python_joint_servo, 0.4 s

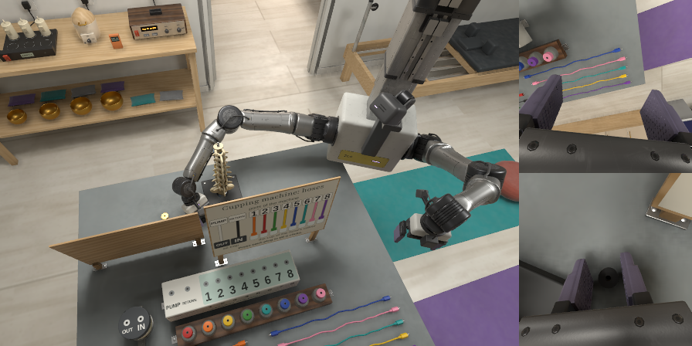R joints -47 105 22 70 -33 64 -87, 483 -616 22, 30 49 -82, 84 -54 0, 36. L joints 128 12 -100 56 -57 109 -133, 560 80 393, 0 0 -100, 0 100 0, 94. Torso joints 336. Base. Camera 1002 -340 1258, -54 -7 -84, -20 98 5
right.servo_j([-0.823, 1.831, 0.388, 1.225, -0.577, 1.111, -1.526])
right.gripper.move(0.036)
left.servo_j([2.241, 0.209, -1.737, 0.985, -1.002, 1.910, -2.320])
left.gripper.move(0.094)
torso.move(0.336)
base.move(0.000, 0.000, 0.000)

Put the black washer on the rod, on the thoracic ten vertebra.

right.servo_j([-0.824, 1.831, 0.388, 1.223, -0.577, 1.110, -1.528])
right.gripper.move(0.013)
